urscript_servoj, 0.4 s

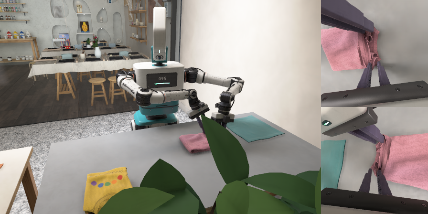R joints 84 -13 -95 91 65 -68 107, 349 242 825, 22 38 -90, 8 -92 -37, 20. L joints 73 62 -77 110 82 -77 -128, 471 261 822, 17 -17 -97, -9 98 -18, 20. Torso joints 287. Base. Camera 1429 -323 1478, -90 22 -38, 24 97 0
servoj([1.4733, -0.2286, -1.6649, 1.5829, 1.1320, -1.1831, 1.8608]) # right
rq_move(216) # right
servoj([1.2827, 1.0879, -1.3397, 1.9122, 1.4297, -1.3518, -2.2253]) # left
rq_move(216) # left
set_torso([0.287])
set_base([0.000, 0.000, 0.0000])

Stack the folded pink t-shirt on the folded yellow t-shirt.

servoj([1.4667, -0.2184, -1.6351, 1.5956, 1.1109, -1.1498, 1.8752]) # right
rq_move(208) # right
servoj([1.3734, 1.0385, -1.3829, 1.9011, 1.4106, -1.4870, -2.1896]) # left
rq_move(212) # left
